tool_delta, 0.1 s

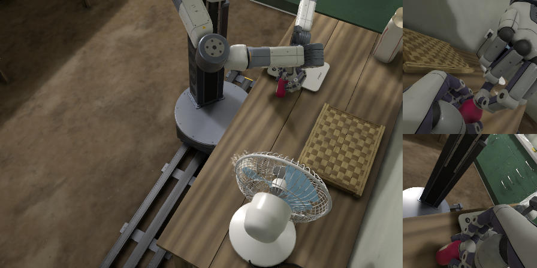R 306 1082 970, 0 100 0, -27 0 96, 12, tips 13 32 124, 24 57 124, 4 63 125, -10 43 56, -22 42 51. L 309 1126 971, -75 26 -60, -60 8 79, 29, tips 15 -25 124, 21 -68 126, 4 -69 125, -12 -69 121, -28 -66 109. Base. Camera 1199, 0 84 55, 100 0 0

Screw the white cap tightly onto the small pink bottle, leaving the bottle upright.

R499502499500500520488t506532486i497489495m501482491r500500500l500500500 L497500501500499499485t499476493i499513497m500507498r500502500l500500500 B500500500
